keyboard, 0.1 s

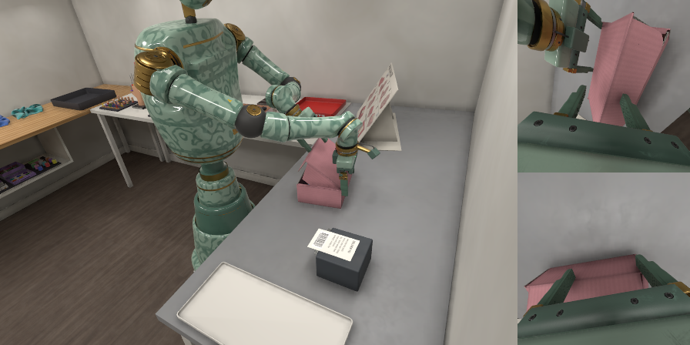R 228 598 858, 7 99 9, -40 11 -91, 110. L 141 500 964, 55 81 -23, -74 59 32, 62. Base. Camera 671, -7 52 85, 99 13 0

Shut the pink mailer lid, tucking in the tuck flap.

L> d1 f8 s1 j1 x6
